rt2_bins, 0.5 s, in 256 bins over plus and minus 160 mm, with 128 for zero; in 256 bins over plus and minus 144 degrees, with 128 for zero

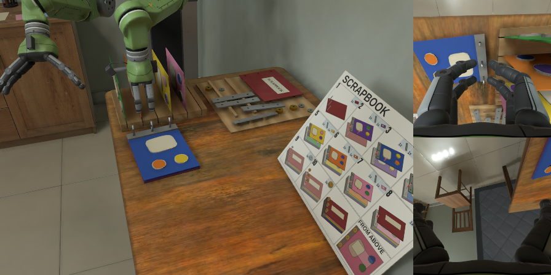R 598 -350 203, 64 0 -77, 8 100 6, 126, tips 18 -101 127, 18 101 129, -18 103 128, -18 -101 129. L 547 -93 114, 0 0 -100, -99 -13 0, 20, tips 18 18 146, 18 -18 147, -18 -18 147, -18 18 147. Base. Camera 1463 -29 654, -80 11 -59, 13 99 0

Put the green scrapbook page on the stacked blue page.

0 128 128 128 128 128 128 0 128 128 128 128 128 128 128 128 128 128 128 128 126 96 187 128 128 110 217 128 128 128 128 126 129 128 127 129 128 129 129 128 128 128
